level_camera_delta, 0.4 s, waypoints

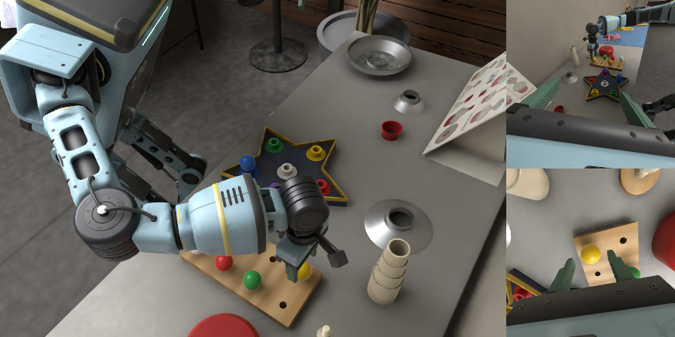R 43 757 386, 0 100 -1, -60 -1 -80, 60. L 141 509 984, -11 35 -93, -92 32 23, 110. Base. Camera 838, -6 76 65, 100 8 0

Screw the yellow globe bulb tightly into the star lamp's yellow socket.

R500538500 L500500500 B500500500
